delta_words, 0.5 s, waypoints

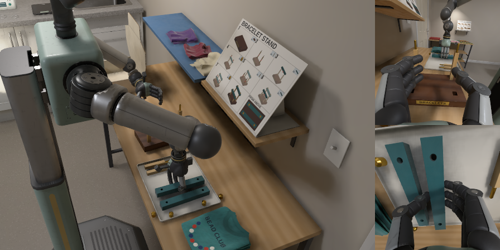R -1 1071 975, 1 100 -1, -38 1 93, 24, tips 0 -22 144, 23 20 147, 0 20 146, -23 20 146. L -138 950 1406, 45 0 -89, -89 0 -45, 59, tips 0 39 145, 23 -38 147, 0 -38 147, -23 -37 147. Base. Camera 1113, 2 61 79, 100 -3 0

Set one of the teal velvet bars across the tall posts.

R left 3 up 70 away 14 tipaway 0 close 15t500525489i500485495m500486495r500486495 L right 0 open 1t500500500i500500500m500500500r500500500 B500500500
